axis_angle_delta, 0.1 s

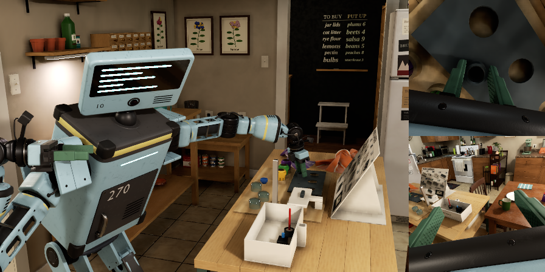R 294 -316 416, 72 69 -7, 69 -71 15, 110. L 372 836 39, 13 21 -97, 80 -60 -2, 33. Base. Camera 1106 -968 703, -56 79 -24, 82 57 -2

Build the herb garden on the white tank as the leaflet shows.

right position: 0.0 0.0 0.0
left position: 0.0 0.0 2.7; rotation: 0.09 -0.95 0.30 0.2; gripper: 0.0
base: 0.0 0.0 0.0
